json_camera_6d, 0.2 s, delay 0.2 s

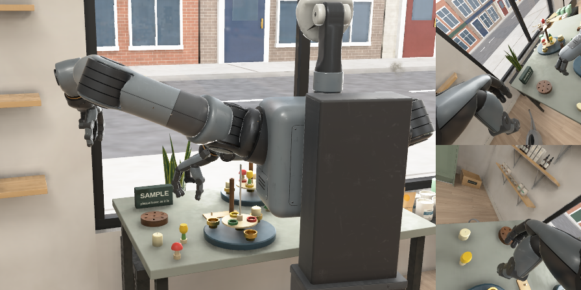R -87 147 1662, -1 97 23, -86 -13 49, 46, tips 17 16 124, 26 78 125, 6 78 124, -13 40 66. L -351 -19 1560, 0 97 24, -10 24 -97, 48, tips 17 -15 124, 26 -79 125, 6 -79 125, -13 -40 67. Base. Camera 670, 1 -97 -24
{"right": {"position": [-0.087, 0.147, 1.662], "rotation": [-0.509, 0.193, -0.839, -0.861, -0.126, 0.494], "gripper": 0.046, "thumb": [0.017, 0.016, 0.124], "index": [0.026, 0.078, 0.125], "middle": [0.006, 0.078, 0.124], "ring": [-0.013, 0.040, 0.066]}, "left": {"position": [-0.351, -0.019, 1.560], "rotation": [0.995, 0.028, -0.093, -0.097, 0.243, -0.965], "gripper": 0.048, "thumb": [0.017, -0.015, 0.124], "index": [0.026, -0.079, 0.125], "middle": [0.006, -0.079, 0.125], "ring": [-0.013, -0.040, 0.067]}, "base": [0.000, 0.000, 0.000]}

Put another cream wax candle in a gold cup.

{"right": {"position": [-0.158, 0.194, 1.600], "rotation": [-0.314, 0.219, -0.924, -0.949, -0.079, 0.304], "gripper": 0.046, "thumb": [0.017, 0.016, 0.124], "index": [0.026, 0.078, 0.125], "middle": [0.006, 0.078, 0.124], "ring": [-0.013, 0.040, 0.066]}, "left": {"position": [-0.351, -0.019, 1.558], "rotation": [0.995, 0.028, -0.093, -0.097, 0.243, -0.965], "gripper": 0.048, "thumb": [0.017, -0.015, 0.124], "index": [0.027, -0.079, 0.125], "middle": [0.006, -0.080, 0.125], "ring": [-0.013, -0.040, 0.066]}, "base": [0.000, 0.000, 0.000]}
